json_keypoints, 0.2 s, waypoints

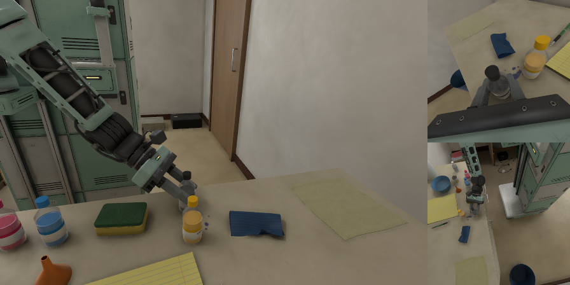R 623 418 848, 35 73 -59, 90 -44 0, 37. Camera 1020 348 1166, -87 27 -42, 28 96 5
{"arm": {"points": [580.6, 330.5, 918.9, 597.6, 430.0, 848.2, 648.6, 405.0, 848.0]}}

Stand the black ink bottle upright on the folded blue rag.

{"arm": {"points": [579.8, 330.3, 918.3, 601.2, 428.2, 847.9, 645.3, 406.4, 848.2]}}
